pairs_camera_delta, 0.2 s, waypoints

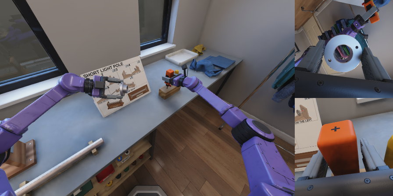R 144 -156 774, -61 -36 70, 78 -44 45, 62. L -136 -44 536, 91 7 41, 0 -99 17, 71. Base. Head 0 45. Camera 605, 0 -71 -71

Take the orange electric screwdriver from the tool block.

R: position x=+0 y=+0 z=+0 rotation rx=+0.0 ry=+0.1 rz=+0.0 | L: position x=+0 y=+0 z=+0 grip=-10 | base forward=+0 left=+0 turn_left=+0.0
